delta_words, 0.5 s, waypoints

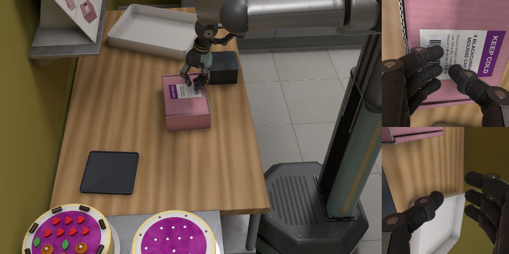R 55 991 1391, -87 49 -10, -48 -87 -4, 25, tips 0 -11 145, 23 31 146, 0 31 146, -23 31 146. L -8 1066 1230, -20 98 -3, -97 -20 -10, 7, tips 0 13 145, 23 -11 147, 0 -12 147, -23 -12 147. Base. Camera 1992, -1 73 69, 100 2 0

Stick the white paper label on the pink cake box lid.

R left 1 tipaway 0 open 22t500477500i500502500m500501500r500502500 L left 12 up 31 near 45 tipaway 0 open 22t500512500i500488500m500488500r500488500 B500500500
